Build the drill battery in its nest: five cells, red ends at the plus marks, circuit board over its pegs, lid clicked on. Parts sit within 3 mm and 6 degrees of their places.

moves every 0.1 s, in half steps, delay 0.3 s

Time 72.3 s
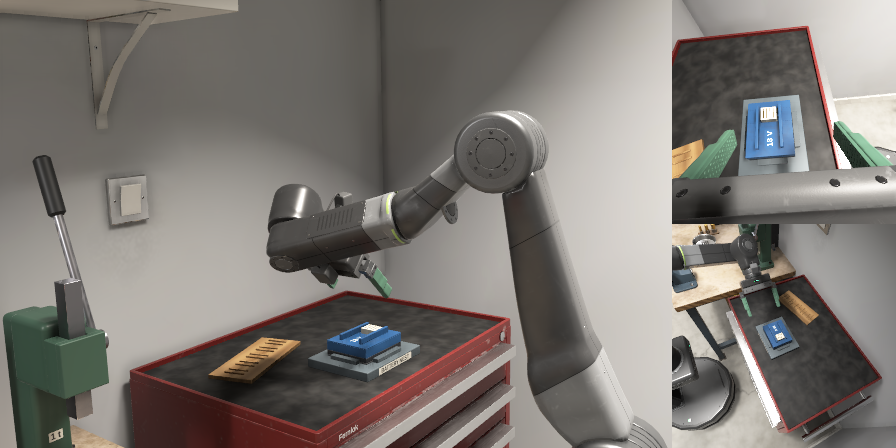C509 R506581566544569557579500439110e551514481

hold
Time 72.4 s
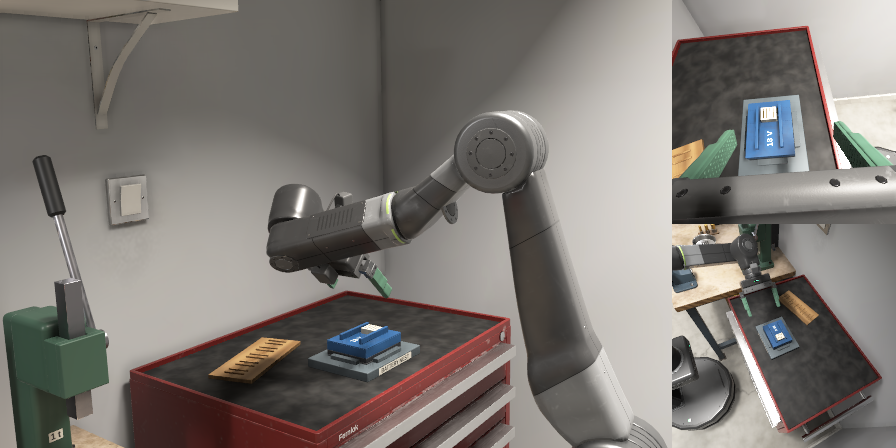C509 R506581566544569557579500439110e551514481

done
